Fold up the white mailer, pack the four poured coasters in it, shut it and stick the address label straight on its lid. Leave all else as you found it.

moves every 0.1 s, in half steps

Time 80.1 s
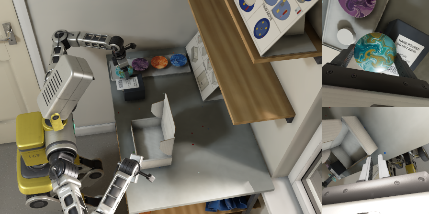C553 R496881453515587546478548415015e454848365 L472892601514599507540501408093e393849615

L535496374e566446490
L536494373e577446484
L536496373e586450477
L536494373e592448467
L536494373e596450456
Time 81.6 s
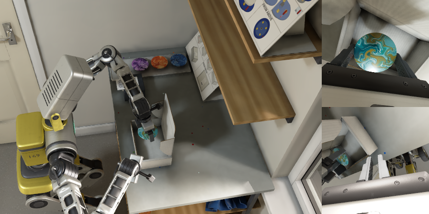C553 R496881452515587546478548415015e454848365 L507893507514599507540501408093e460825565

L551512471
hold
hold
L503500503
hold
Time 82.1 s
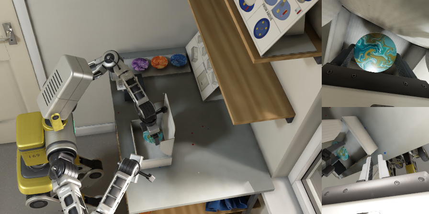C553 R496881452515587546478548415015e454848365 L512894505515599506540500408093e463827560

hold
L500526500
L500556500
L499574498
L499572498
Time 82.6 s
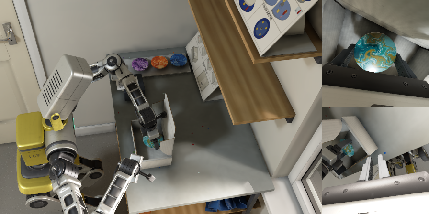C553 R496881452515587546478548415015e454848365 L511906505514599507540500408093e464832560

L498558501
L500542500499500498515
L500522500
hold
hold
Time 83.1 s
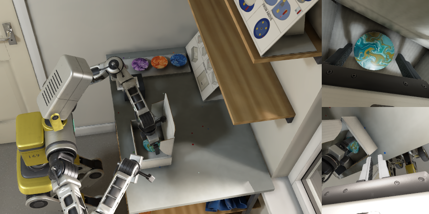C553 R496881452515587546478549415015e454848365 L512912505515599506539500408108e466836559

hold
hold
L488476504498500501503
L473438509e481456518
L459404513
L442402524
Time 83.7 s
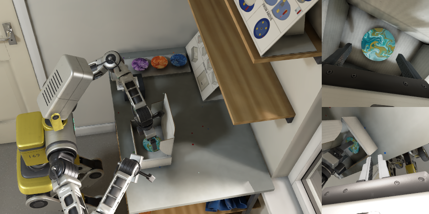C553 R496881452515587546478549415015e454848365 L506901506515599506539499408110e462828563

L441428558
L446456592501500502500
L454478615
L461488621e424500597
L471494626501498502500e420508592
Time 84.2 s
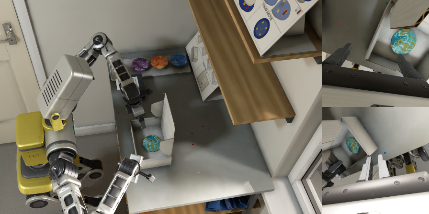C553 R496881452515587546478549415015e454848365 L493889530515599506539499408110e446823586

L478496628e420520585
R500500500 L487498631501498502500e422528576
L495502630501496502500e425532563
L499502629e429534552
L499502629e434534543
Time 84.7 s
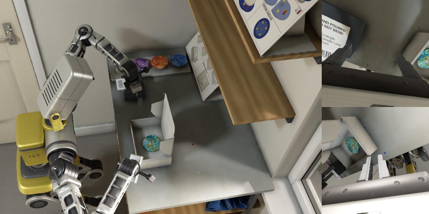C553 R496881452515587546478549415015e454848365 L490889563514599506541500409110e425830604

L499500629502496499500e441534535
L501500628e447530527
L499502629e455526521
L498502628501498502500
L498502628501496502500
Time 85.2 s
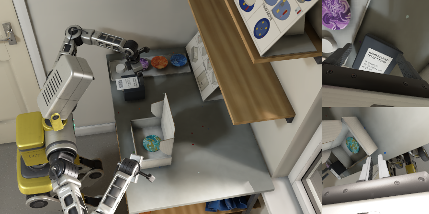C553 R496881452515587546478549415015e454848365 L489889598514599506543499410110e411838612

L501502628
L501500628502496499500
L500506621
L500530592e507504499
L501550558e508510501
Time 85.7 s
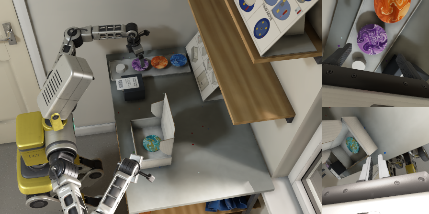C553 R496881452515587546478548415015e454848365 L488892629514599506545499411110e410842613

L501536527
hold
L501500502502498499500
L502500499
hold
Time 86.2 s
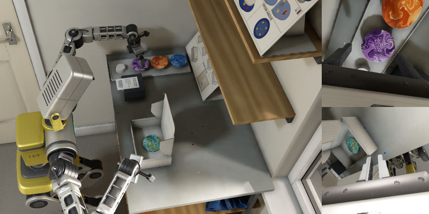C553 R496881452515587546478548415015e454848365 L488897633514599508546500411110e410843613

L502504499
L510524497
L519546498
L516552497
L506542498
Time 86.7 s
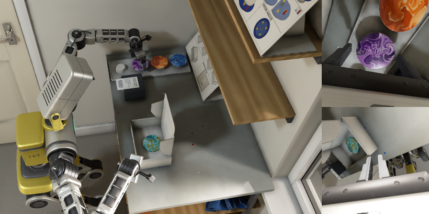C553 R496881452515587546478548415015e454848365 L491905632514599508546500411110e413845613

L502524499
hold
hold
L500500500500500500470
hold
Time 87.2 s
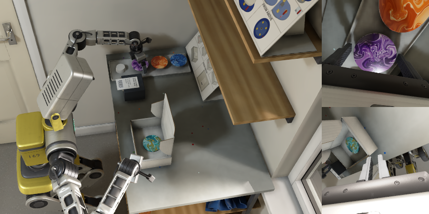C553 R496881452515587546478548415015e454848365 L491908632514599508546500411099e413846613

hold
hold
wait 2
L500462497
L500424487
L499420447e490472498
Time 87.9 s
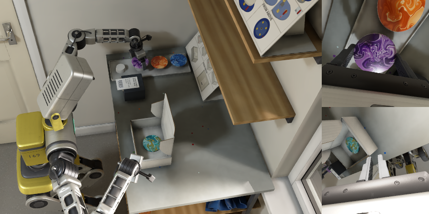C553 R496881453515587546478548415015e454848365 L491900631515599508546500411093e413844613

L497446407e490474498
L497470382e495480497
L495486370e502486496
L493494367e512484493
L494494366
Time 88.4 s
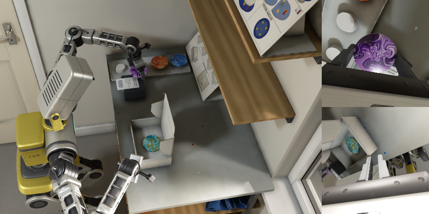C553 R496881452515587546478548415015e454848365 L490892601515599508546501411093e412838611

L496494367
L496496367
L496496367e551466471
L494494366e560460462
L496494367e566462454
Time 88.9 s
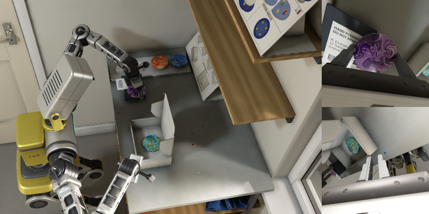C553 R496881452515587546478548415015e454848365 L489890566514599508546501411093e424830605

L499496368e573464444
L507498368e580470433
L517498368e582472421
L527502371e582480411
L536506373e577488402
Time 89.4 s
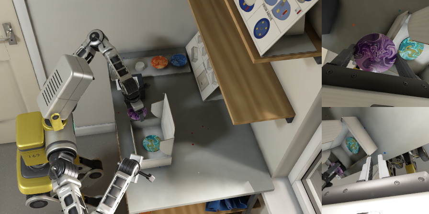C553 R496881452515587546478548415015e454848365 L493890531514599508546501411093e445822586

L551510382e574500397
L564514392e566512398
L574518417e555524409
L576520444e540530429
L550512473
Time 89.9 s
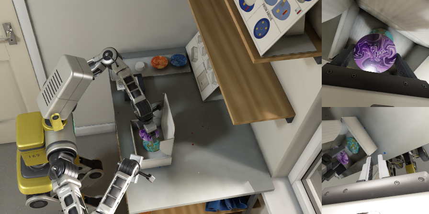C553 R496881452515587546478548415015e454848365 L509894506513599508546501411093e462826561

L521504494
hold
hold
L501500502
hold
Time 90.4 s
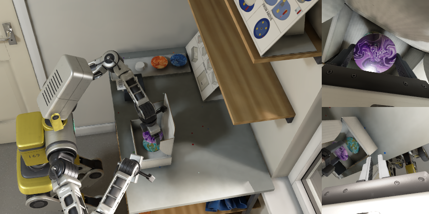C553 R496881452515587546478548415015e454848365 L511894505514599508546500411093e463827559

L500522500
L500560500
L500582500
L500576500
L497552500500500500515
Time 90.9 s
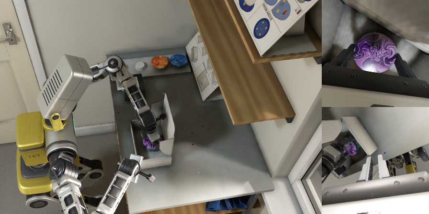C553 R496881452515587546478548415015e454848365 L511910505514599508546500411093e465834559

L497524500
hold
hold
hold
hold
L488462502
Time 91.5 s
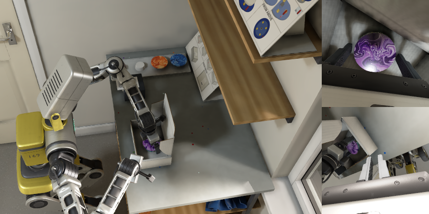C553 R496881452515587546478548415015e454848365 L511911505514599508546501411108e466835559

L472426507
L451404519e463436537
L436410536e452436552
L438436570e443456579
L449468605e435482601
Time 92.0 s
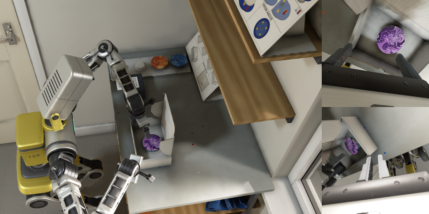C553 R496881452515587546478549415015e454848365 L497890516515599508546500411108e456822571

L460488625e430500608
L469492630e425510601
L489496632500496500500e427518587
L508500635502494499500
L524502632503494497500
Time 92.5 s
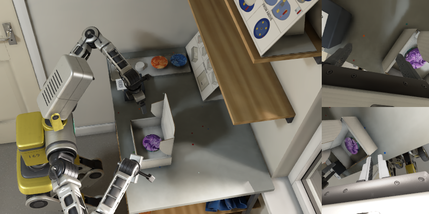C553 R496881452515587546478549415015e454848365 L494889551516598508548499412108e436825596

L531502631503492497500
L533504630504492499500
L536504630503492497500e470520524
L537502629505492496500e477516519
L537500629505492496500e486518514
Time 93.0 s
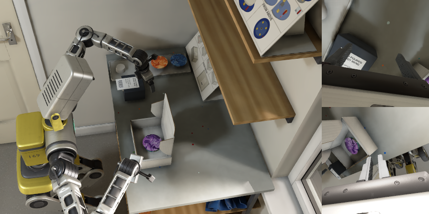C553 R496881452515587546478549415015e454848365 L503889585517598511554500416108e427832604

L535502629503492497500e496516508
L535504629503492497500e503516503
L537502629503492495500e514514499
L537502629503492495500
L535500626505492496500
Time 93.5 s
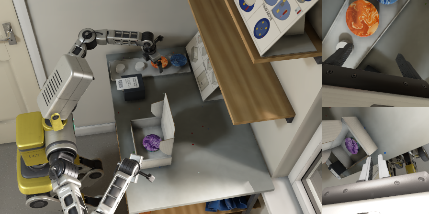C553 R496881452515587546478548415015e454848365 L512890620519597514560500420108e429836605

L534504619505492496500
L528526593
L520552563502496496500
L512544531
hold
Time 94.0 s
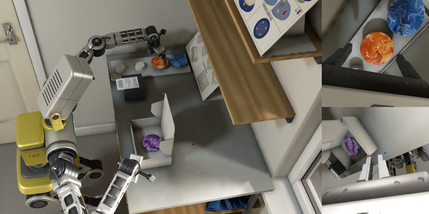C553 R496881453515587546478548415015e454848365 L516898638520597516563500423108e439844601

hold
L502500499
L501504502
L506522498
L513542494
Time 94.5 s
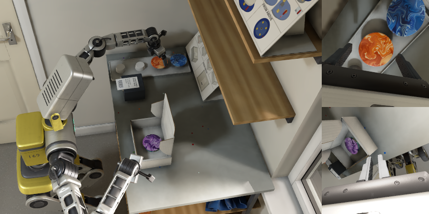C553 R496881452515587546478549415015e454848365 L517901637520597517563500423108e439845601

L512550496
L506544498
L500526500
hold
hold
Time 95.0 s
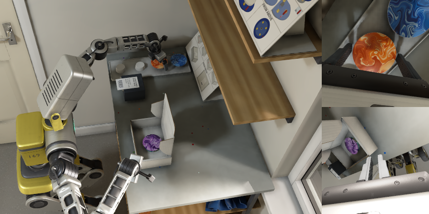C553 R496881452515587546478548415015e454848365 L518908637520596517563500423108e441849600

L500500500500500500472
hold
hold
hold
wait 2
L500462497
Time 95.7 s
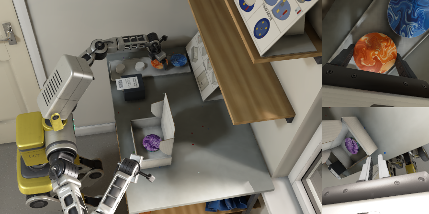C553 R496881452515587546478548415015e454848365 L518908637520597517564500423094e441849600

L498428488
L489424458500502500500
L477448426501506502500
L468470403500508500500e442460526
L461484388498508501500
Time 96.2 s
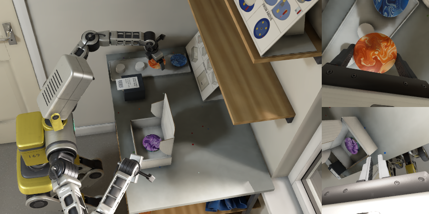C553 R496881452515587546478548415015e454848365 L514893620521596517560501420094e432839604

L459492379498506501500
L460496378498506501500
L460496378498508501500
L460496378498508501500e490482498
L459494376498508501500e501478492
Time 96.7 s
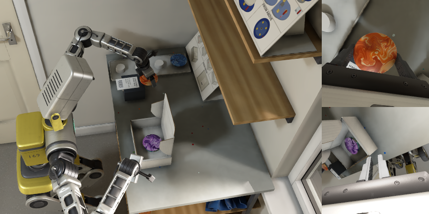C553 R496881452515587546478548415015e454848365 L503891588522596515555501416094e424834606

L461494375498508501500e510476487
L462494376498508501500e519476482
L462496376498508501500e527472476
L462496376498508501500
L464496375498508501500
